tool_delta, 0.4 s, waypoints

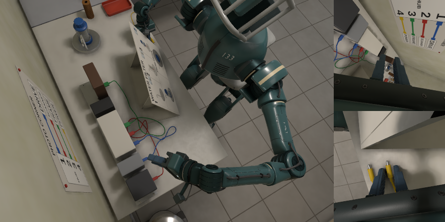R -37 1120 824, 12 97 -22, -88 0 -47, 20. L 12 783 112, -77 55 32, -48 -83 29, 19. Base. Camera 1134, 7 94 34, 100 -7 0

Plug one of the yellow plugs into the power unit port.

R500500500500500500480 L500500500 B500500500
